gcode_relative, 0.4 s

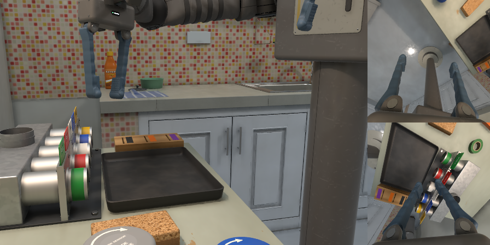R 638 -114 986, 11 8 -99, 97 22 13, 36. L 408 230 1101, 0 0 -100, 27 -96 0, 124. Camera 897 481 1063, -58 -78 -22, -80 60 0

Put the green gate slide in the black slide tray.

T1 G91 G1 X58.6 Y37.4 Z-7.6 A2.5 B-0.8 C-16.4 S36.4
